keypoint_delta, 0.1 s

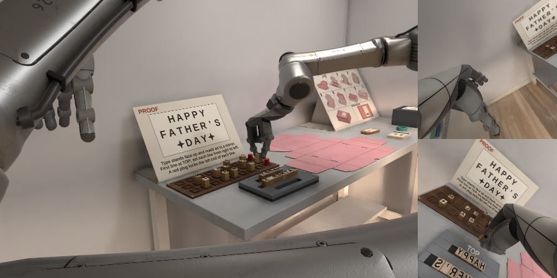R 131 285 907, -1 100 1, -63 -1 78, 2, tips 16 37 134, 17 64 135, 7 47 72, -11 44 64. L -184 84 432, 0 100 0, 68 0 -73, 104, tips 9 10 133, 25 -112 135, 6 -113 135, -11 -113 131. Base. Camera 364, -1 25 97, 100 5 0

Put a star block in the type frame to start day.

R542500469498500502504500495t502521492i503481492m500500497r500501498 L501500500499499500499499500 B500500500
